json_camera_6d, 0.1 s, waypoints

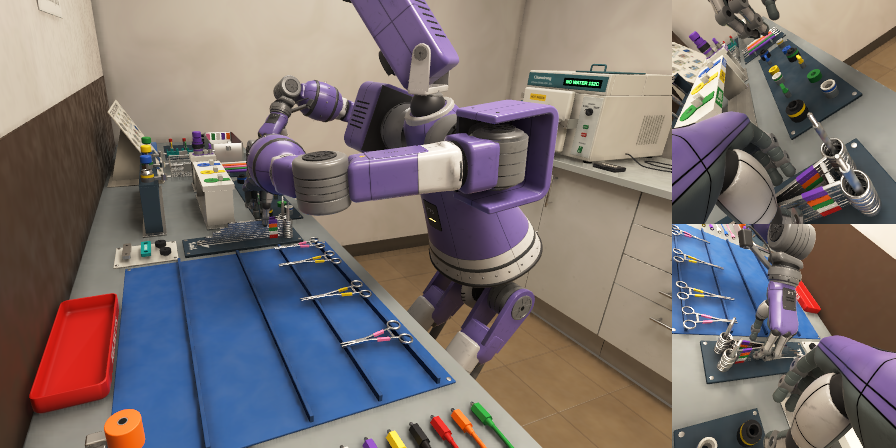R -178 -186 1250, -3 93 37, -38 33 -86, 28, tips 15 25 125, 24 68 125, 6 68 125, -10 40 66. L -193 -16 1117, -2 92 38, 41 36 -84, 31, tips 15 -24 124, 24 -70 126, 6 -70 125, -10 -40 64. Base. Camera 462, 3 -93 -37
{"right": {"position": [-0.178, -0.186, 1.250], "rotation": [0.924, 0.166, -0.344, -0.381, 0.330, -0.864], "gripper": 0.028, "thumb": [0.015, 0.025, 0.125], "index": [0.024, 0.068, 0.125], "middle": [0.006, 0.068, 0.125], "ring": [-0.010, 0.040, 0.066]}, "left": {"position": [-0.193, -0.016, 1.117], "rotation": [0.911, -0.145, 0.386, 0.412, 0.356, -0.839], "gripper": 0.031, "thumb": [0.015, -0.024, 0.124], "index": [0.024, -0.070, 0.126], "middle": [0.006, -0.070, 0.125], "ring": [-0.010, -0.040, 0.064]}, "base": [0.000, 0.000, 0.000]}

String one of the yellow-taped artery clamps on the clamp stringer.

{"right": {"position": [-0.179, -0.186, 1.249], "rotation": [0.926, 0.164, -0.341, -0.377, 0.331, -0.865], "gripper": 0.028, "thumb": [0.015, 0.025, 0.124], "index": [0.024, 0.068, 0.125], "middle": [0.006, 0.068, 0.125], "ring": [-0.010, 0.040, 0.066]}, "left": {"position": [-0.185, -0.026, 1.103], "rotation": [0.911, -0.145, 0.386, 0.412, 0.356, -0.839], "gripper": 0.032, "thumb": [0.015, -0.024, 0.125], "index": [0.024, -0.070, 0.126], "middle": [0.006, -0.070, 0.125], "ring": [-0.010, -0.040, 0.066]}, "base": [0.000, 0.000, 0.000]}
